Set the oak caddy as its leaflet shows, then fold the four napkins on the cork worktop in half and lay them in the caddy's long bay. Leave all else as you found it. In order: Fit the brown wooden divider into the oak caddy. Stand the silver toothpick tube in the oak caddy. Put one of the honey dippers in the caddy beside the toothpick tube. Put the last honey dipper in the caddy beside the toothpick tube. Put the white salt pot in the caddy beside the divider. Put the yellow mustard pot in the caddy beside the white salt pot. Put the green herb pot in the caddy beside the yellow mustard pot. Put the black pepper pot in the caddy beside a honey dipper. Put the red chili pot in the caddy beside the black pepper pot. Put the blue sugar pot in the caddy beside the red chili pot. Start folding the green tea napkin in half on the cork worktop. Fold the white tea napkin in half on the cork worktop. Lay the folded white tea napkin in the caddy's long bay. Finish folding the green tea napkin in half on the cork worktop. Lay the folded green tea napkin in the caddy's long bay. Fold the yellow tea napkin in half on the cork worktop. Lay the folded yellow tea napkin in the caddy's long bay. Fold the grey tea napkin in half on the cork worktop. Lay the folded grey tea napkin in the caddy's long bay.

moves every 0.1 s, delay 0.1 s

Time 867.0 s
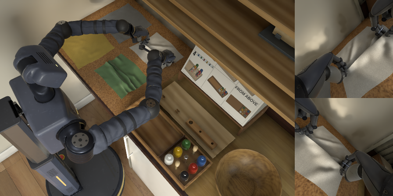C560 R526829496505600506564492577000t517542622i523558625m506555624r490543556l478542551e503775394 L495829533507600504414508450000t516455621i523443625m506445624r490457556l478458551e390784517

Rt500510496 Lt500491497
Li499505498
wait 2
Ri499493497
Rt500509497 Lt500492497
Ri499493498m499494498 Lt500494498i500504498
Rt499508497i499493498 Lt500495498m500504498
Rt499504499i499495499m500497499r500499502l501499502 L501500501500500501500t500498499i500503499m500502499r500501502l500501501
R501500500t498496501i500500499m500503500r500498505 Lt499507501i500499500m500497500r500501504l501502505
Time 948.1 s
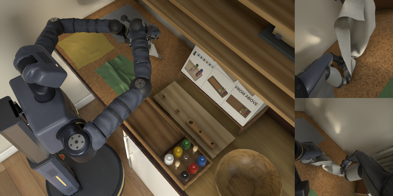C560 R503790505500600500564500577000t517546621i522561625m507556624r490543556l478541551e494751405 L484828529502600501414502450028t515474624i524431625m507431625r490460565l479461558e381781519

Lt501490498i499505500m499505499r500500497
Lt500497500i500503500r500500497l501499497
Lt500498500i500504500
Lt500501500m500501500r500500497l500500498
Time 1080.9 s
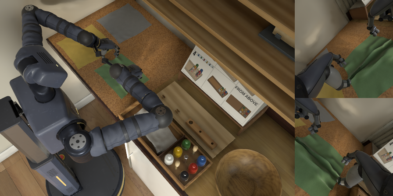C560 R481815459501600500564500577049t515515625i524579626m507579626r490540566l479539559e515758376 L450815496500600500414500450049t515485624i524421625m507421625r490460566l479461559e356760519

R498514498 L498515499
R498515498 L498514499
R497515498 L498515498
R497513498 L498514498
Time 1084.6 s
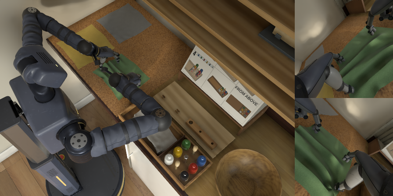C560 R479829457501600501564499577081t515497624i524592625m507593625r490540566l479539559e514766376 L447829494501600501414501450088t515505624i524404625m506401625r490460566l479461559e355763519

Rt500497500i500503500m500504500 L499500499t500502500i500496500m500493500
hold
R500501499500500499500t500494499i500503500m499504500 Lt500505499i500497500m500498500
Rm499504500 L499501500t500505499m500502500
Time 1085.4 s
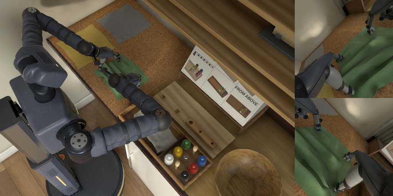C560 R479829457501600501564499577092t515492624i524599625m506600625r490540566l479539559e514766376 L447829494501600501414501450096t515512622i524396625m506394625r490460566l479461559e355763519

Lt500498501
Rm500499500
Rt500498500
Rt500499500
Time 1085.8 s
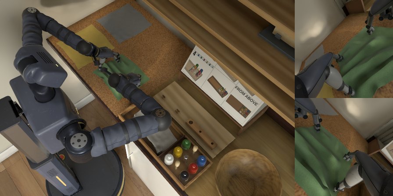C560 R479829457501600501564499576092t515492624i524599625m506600625r490540566l479539559e514766376 L447829494501600501414501450096t515511623i524396625m506394625r490460566l479461559e355763519

hold
Ri500499500 Lm500502501
Rt500504501i500497501m500497500r500500499
Rt500509502i499495501m500495500r500500497l500500498
Rt500510502i499495501m500495500l501500497
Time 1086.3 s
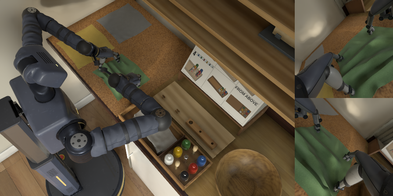C560 R479829457501600501564499577090t515493625i524598626m506599625r490540566l479539559e514766376 L447829494501600501414501450096t515511623i524396625m506394625r490460566l479461559e355763519

Rt501508501r500500497
Rt501506501i500499500r500500497l501501497
Rt501503500r500500497
Rt500502500i500501499m500501500r500500497
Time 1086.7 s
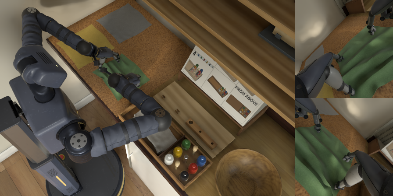C560 R478828456501600500564499577082t515497625i523593626m506594625r490540562l479539556e514766376 L447829494501600501414501450096t515511623i524396625m506395626r490460566l479461559e355763519

Rt500501500r500501499l500501499
Rl500500501 L500501500500500500500m500501500
Rr499501502
Rl500499502
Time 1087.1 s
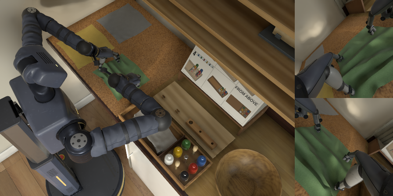C560 R478829456501600501564499577083t515496625i523594626m506594625r491541561l479540555e514766376 L447829494501600501414502450096t515511623i524396625m506395626r490460566l479461559e355763519

Rt500501500r500500502l500500502
hold
Rr500499502
Rl500500501
Lm500501500
hold
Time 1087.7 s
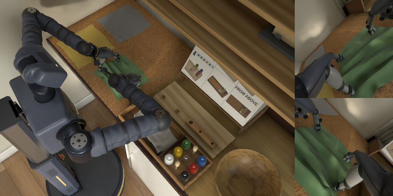C560 R478829456501600501564499577084t515495624i523594626m506594625r490540564l479540558e514766376 L447829494501600501414501450096t515511623i524396625m506395625r490460566l479461559e355763519

hold
hold
Lm499501500
Rl501500501
hold
Lm500501500
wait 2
Lt500500499
hold
Lt500499500
L500500500t500500501
hold
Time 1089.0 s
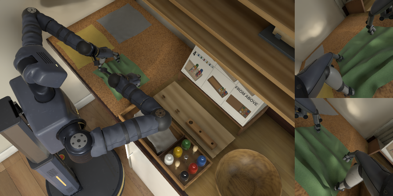C560 R478829456501600501564499577084t515495624i523594626m506594625r490540564l479540559e514766376 L447829494501600501413501450096t515511622i524396625m506395625r490460566l479461559e355763519

hold
hold
Lt500501500m500499500
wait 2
Lt500501500
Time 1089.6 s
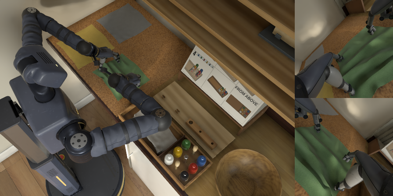C560 R478829456501600501564499577084t515495624i523594626m506594625r490540564l479540559e514766376 L447829494501600501414501450096t515511623i524396625m506395625r490460566l479461559e355763519

hold
hold
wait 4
R501499501i501501500r500500501 L500498501t500499500i500501500m500502500
R501497501t500503500m500501500r500500502l500499501 L501496501t500496501i500504500m500504500
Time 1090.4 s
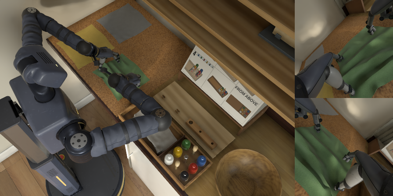C560 R478829456501600501564499577084t515495624i523594626m506594625r490540564l479540559e514766376 L447829494501600501414501450096t515511623i524396625m506395625r490460566l479461559e355763519

R501494501501500499500 L501493501500500499500t500490502i499504501r500500499
R501491501t500503500i500498500m500499500 L501492500t500484503i499506502m500506501r500500497l500500498
R501490501t500504500m500497500 L500491500501500499500t500498500i500503500m500503500r500499500l500500501
R502491501501499500500t501510501i499494500m500493500r500500497l500501498 L501491501t500499500i500503500m500502500r500499500l500500501
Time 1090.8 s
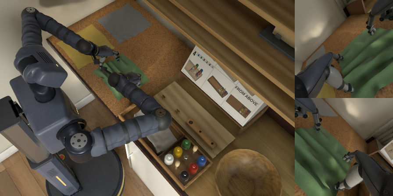C560 R479826457502600501564498577080t515499625i524594626m506595625r490540566l479539560e514764376 L447826494502600501414502450083t515499626i523401626m506401626r490460565l479461558e354763519

R505492503502500499500t501500500i499500500m500499500r500501500l500501500 L504492503t500504499i500499499m500502500r500500501
R508494506t500505500i500497500m500497500r500500499l500500499 L507494505500500499500t500501500
R511497509501500499500t500499499i501497500r500500501l500500501 L511498508501500498500t500494501i500502501m500505500r500500499l500500499
R514500511501500499500t500502499m500495500r500500501 L514500511501500498500t500498500i500507500r500500501l500501500
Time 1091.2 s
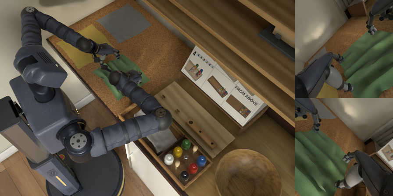C560 R481823459503600503564496577071t515505625i523590626m506590625r490540565l478539559e515763376 L449823496503600502414504450085t515502625i523402626m506403626r490460566l479461560e355762519

R516501512502500499500t500503500i500496500 L515501512501500498500t500494499i500509500m500504500r500500501l500501500
R516501513502500499500t500505500i500498500r500500499l501500500 L515501513t500494499i500508499m500505500r500500501l500500501
R516500512502500498500t500503500i500498500m500497500r500500501l501500500 L515500512501500498500t500494499i500502499m500505500
R515500512t500502500m500498500r500499500 L515500512i500503500m500508500e511498502
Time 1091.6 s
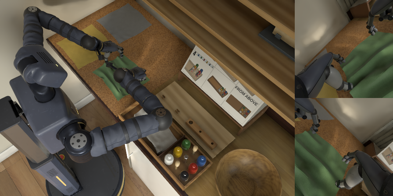C560 R488823464504600505564493576063t515508624i524586626m506586625r490540566l479539559e514763376 L456823501506600503414506450068t515494625i523412626m506409625r490460566l479461560e359763520

R515500513501500499500t500509500i499495500m500495500r500500499l500500499 L515501512501500498500t500497500i500505500m500505500e510498502
R516501513502500499500t500505500i500495500m500495500r500501500l500499500 L515500513502500498500t500496500m500505500e509498502
R516501512t500504500i500495500m500495500r500501500l500500501 L515500513t500496500i500504500m500505500
R515501512502500498500t499503500i500495500m500495500r500500501l500500501 L514501512501500498500t500496500i500505500m500505500
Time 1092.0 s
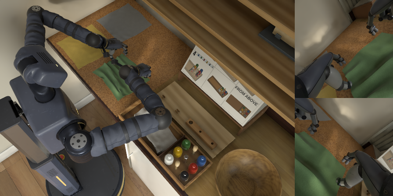C560 R495823470506600507564490576052t516514624i524582626m506581625r490540566l479539559e514763377 L462823507508600505414510450058t515490624i523417625m506416626r490460566l479461560e363762521

R514501511t500501500i500499500m500499500 L513502511501500498500t500496500m500505500
R513502510t500507499i500497499m500497499r500500499l500500499 L512502510t500496500i500505500m500505500
R511503508t500501500i500498500m501499500r499500500l501500500 L510503508t500496500
R508505506501500500500t500506500i500496500m500496500r500500499l500500499 L507505505t500496500r500500499l500500499
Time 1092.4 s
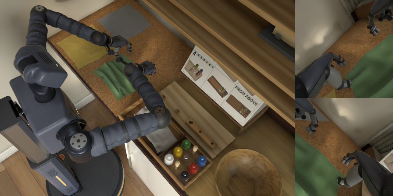C560 R500824474508599508564489576046t515517624i524579625m506578625r490540566l479539560e514764378 L467824511510599506414511450049t515486624i523422625m506422626r490460566l479461560e366762521

R506506504t500498500i500499500m500500501r500500501l500500501 L505506504t500490499i500506500m500505499r500500497l501500497
R504505504 L504505503t500499500i501500500m501500500r499500500l501500500
R502504502m500501500 L502504502r500500501l500500501
R500504501 L501504501m500497500
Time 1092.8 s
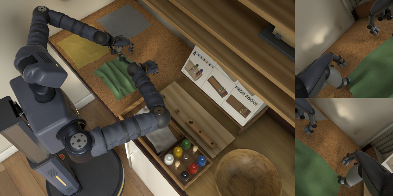C560 R503826477508599509564488576043t515518624i524576625m506576626r490540566l478539560e513766379 L470826513510599506414512450039t515480624i524425626m506425625r490460565l479461559e368763522

R500504500 L500503500i500499500
R500503500 L500503499
R500502499
R500502500 L500502500t500501500
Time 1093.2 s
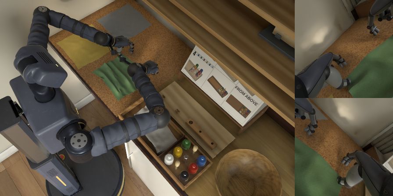C560 R503828477508599509564488576044t515517624i524576625m506576625r490540567l478539560e513766379 L470827513510599506414512450043t515482624i524423626m506423625r490460566l478461560e369764522

R502502501 L501502501
R503502502 L502502502
R504502503t499500501 L504502503t500502500
R505502503 L505502504
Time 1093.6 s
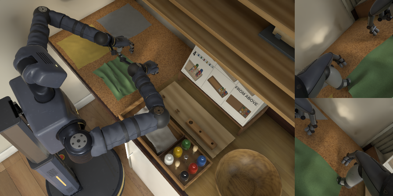C560 R503828477508599509564488576045t516516624i524576625m506576625r490540567l478539560e513766379 L470828513510599506414512450044t515483624i524423626m506423625r490460566l478461560e369764522

R505502504 L505502505
R506503504t499504500 L505503505t501497500
R507503504t499506500 L506503506
R507503504t499507499 L506503506t500493500
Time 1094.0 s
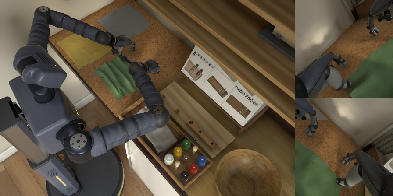C560 R505827479507599509564488576049t515513625i524576625m506576625r490540567l478539560e512766380 L472827515510599506414511450050t515489624i524423626m506423625r490460566l478461560e371764522

R506503504t499508499 L506503506t500492500
R506503504 L506503506t500491500
R506503504t500507499 L506503506t500490500
R505502505 L505503505t500490500
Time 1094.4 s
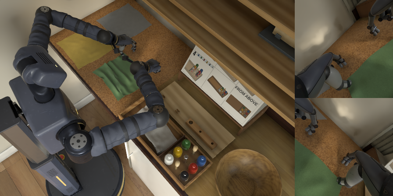C560 R506827480507599509564488576044t514517624i524576625m506576625r490540567l478539560e512766381 L474827516510599506414511450049t515487625i524423626m506423625r490460566l478461560e372764522

R505502505 L505503505t500491499
R506502504 L505503505t500492499
R505502504t500502500 L506503506
R505502504t500502500 L505502505
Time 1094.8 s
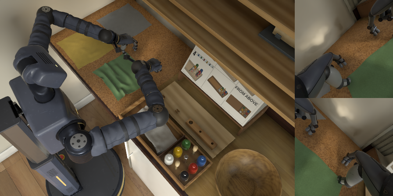C560 R508828481507599509564488576042t515519624i524576625m506576625r490540567l478539560e512766382 L476828518510599506414511450042t515480624i524423626m506423625r490460566l478461560e374764522

R505502504t500502500 L505502505t499497500
R506502504t501503500 L505502504t499499500
L504502503
Rt500503500 L502502502t499499499
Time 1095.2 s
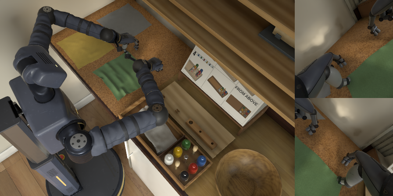C560 R510828483507599509564488576044t515518624i524576625m506576625r490540567l478539560e511766382 L477828519510599506414511450042t515480624i524423626m506423625r490460566l478461560e375764522

Rt500503500
Lt500499500
R502502501 Lt499500500
R504502502 L502501503t499500500
R505502503 L504502504t500501500
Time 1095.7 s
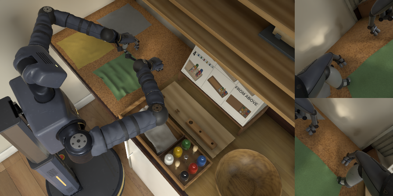C560 R510827483507599509564488576044t515517625i524576625m506576625r490540567l478539560e511766382 L478828520510599506414512450042t515481624i524423626m506423625r490460566l478461560e375764522

R504502503 L504502504
R503502503 L503502503
R503502502 L502502503
hold
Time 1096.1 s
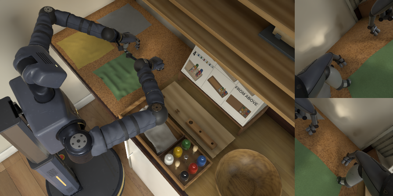C560 R511827484508599509564488576044t515517625i524576625m506576625r490540567l478539560e511766383 L479827520510599506414511450046t515485624i524423626m506423625r490460566l478461560e376764522

hold
Lt499496500
L501502501
R501501501 L501500501
R501499500500500500500 L501499501t499495500
R501496500499500500500 L500496501500500500500e501495500
R500493500499500501500t500501500 L499493499499500501500t501500500
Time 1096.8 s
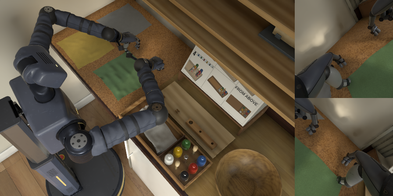C560 R511827484507599509564488576043t515519624i524576625m506576625r490540567l478539560e511766383 L479827521510599506414511450043t515481624i524423626m506423625r490460566l478461560e376764522

R497491498499500501500t500498500 L498491497499500502500t501502500
R495493496499500501500 L496492496499500502500i500501500m500501500
R490495491499500501500 L491495492
R485498486498500501500i500499500m500499500 L484498487499500501500t500499500m501500500
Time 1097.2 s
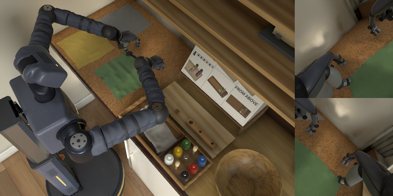C560 R510825483506600507564491576043t515519624i524576625m506576625r490540567l478539560e511764383 L478824520508600505414509450043t515482624i524424626m506423625r490460566l478461560e375762522

R481499482498500501500 L480499483499500502500t499500500m500501500
R478499481 L479500482
R478500481499500501500 L479500481499500502500
R478500481498500502500t500501500 L479500482t500499500i500501500
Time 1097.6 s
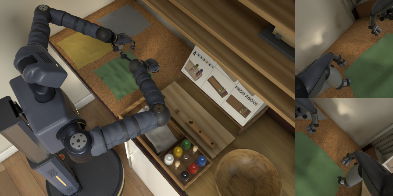C560 R501824475505600505564493577042t515518624i524575625m506575625r490540567l478539560e513763378 L469824512505600504414507450042t515482624i524424626m506425625r490460566l478461560e368762522

R478500481498500502500 L479500482499500502500
R479500481 L479500482
R479501480498500501500t500505499i500498500m500497499r500500498l501500499 L479500482499500502500m500501500e487496499
R479501481t500501500i500499500m500499500r500500499 L480500482
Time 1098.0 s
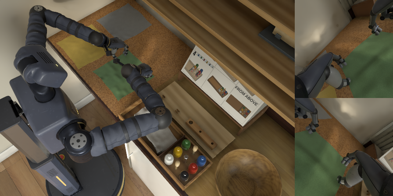C560 R493824468503600504564495577042t515519624i524575625m506575625r490540567l478539560e514762376 L461824506504600503414504450041t515481624i524425626m506425625r490460566l478461560e363762521

R482501484498500501500t500499500 L483501485499500501500
R486503488 L486503488499500501500
R491505493 L491505493
R495506496500500501500 L495506496
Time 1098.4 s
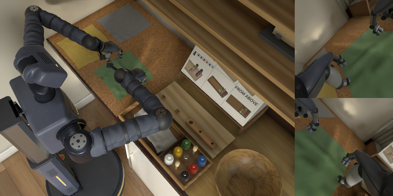C560 R485825460502600501564498577040t515519624i524574625m506574625r490540566l479539559e515763375 L453824499502600501414502450040t515481624i524425626m506426625r490460566l478461560e358762520

R497506497 L498506497
R498505498 L499505498
R499504499 L499504499
R500503500 L499504500
